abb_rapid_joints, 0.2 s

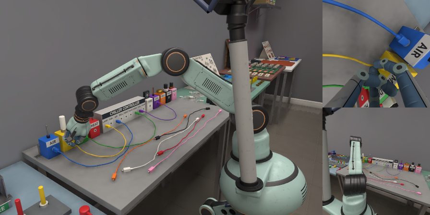R joints -42 40 70 -37 45 62, 560 403 863, 47 0 -88, 88 0 47, 13, tips 0 28 101, 6 -2 143, -9 -2 144. Torso joints 149. Base. Camera -253 933 1354, 53 -78 -34, -82 -57 1
MoveAbsJ [-41.6,39.7,70.1,-36.5,45.0,62.2], vmax, fine, tool0;
g_MoveTo 13.2;
Set_thumb [0.0,27.9,100.9];
Set_index [6.1,-2.1,142.9];
Set_middle [-9.2,-2.1,144.0];
Set_torso [149.1];
Set_base [0.0,0.0,0.0];

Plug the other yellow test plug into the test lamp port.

MoveAbsJ [-40.9,41.0,67.5,-35.6,45.4,60.4], vmax, fine, tool0;
g_MoveTo 0.0;
Set_thumb [0.0,27.8,101.0];
Set_index [-4.4,2.5,139.4];
Set_middle [5.0,0.5,138.1];
Set_base [0.1,0.0,0.0];
